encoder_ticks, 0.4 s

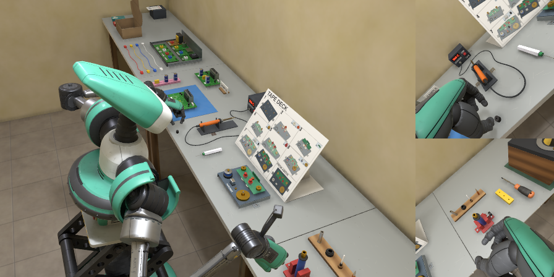R joints 144 129 -103 128 92 -87 80, 360 -423 202, 32 72 -61, 53 -67 -52, 13, tips 15 27 124, 15 67 125, 6 43 74, -10 40 66, -22 39 60. L joints 108 118 -104 124 86 -45 -5, 397 449 68, 7 -1 -100, -98 18 -7, 12, tips 15 -28 124, 15 -67 126, 6 -43 74, -10 -40 66, -21 -39 59. Torso joints 192. Base. Camera -103 -985 1096, 34 73 -60, 91 -41 2
3684,3512,877,3505,3094,1060,2963,13,15,27,124,15,67,125,6,43,74,-10,40,66,-22,39,60,3282,3385,862,3455,3027,1536,1988,12,15,-28,124,15,-67,126,6,-43,74,-10,-40,66,-21,-39,59,192,0,0,2048

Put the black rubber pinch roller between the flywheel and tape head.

3684,3512,877,3505,3094,1061,2963,13,15,27,124,15,66,125,7,43,74,-10,40,65,-21,39,60,3274,3377,845,3444,3019,1560,1986,13,15,-28,124,15,-66,125,6,-43,74,-10,-40,65,-21,-40,59,192,0,0,2048
